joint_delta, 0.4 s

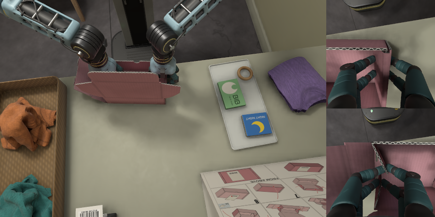R joints 84 27 -103 85 86 -73 -23, 497 -93 824, 0 2 -100, 13 99 2, 0, tips 17 3 123, 19 17 130, -19 6 127, -19 -8 128. L joints 85 26 -106 84 84 -68 -38, 513 97 810, 7 -1 -100, 15 99 0, 19, tips 19 18 129, 19 -17 129, -19 -16 129, -19 18 129. Torso joints 673. Base. Camera 865 67 1507, -33 2 -94, 12 99 -2

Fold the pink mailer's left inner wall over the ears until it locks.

R496494497489498501496500t501513490i500481493m500490495r500513494 L500494487489506510495482t500493498i500515495m500514495r500486495 B500500500
